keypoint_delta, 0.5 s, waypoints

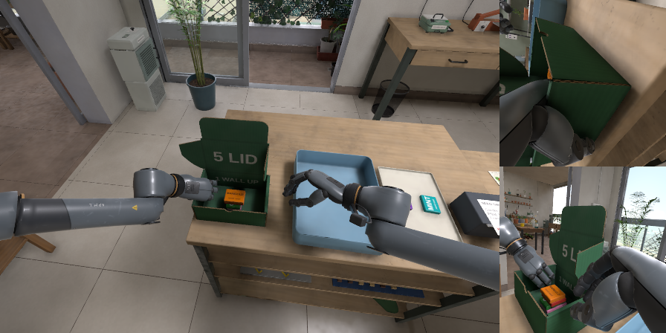R 110 511 341, -67 74 3, -40 -39 83, 10, tips 17 34 124, 25 60 125, 6 60 124, -14 61 121. L -151 633 441, -2 81 59, -100 -7 6, 8, tips 16 -33 123, 24 -57 124, 6 -57 124, -13 -57 121. Base. Head 0 49. Camera 1437, 0 75 66, 100 0 0

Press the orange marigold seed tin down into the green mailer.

R500499500501503496497499504t500500500i500500500m500500500r500500500 L495444504493511488529511481t501506500i501492500m500495500r500493500
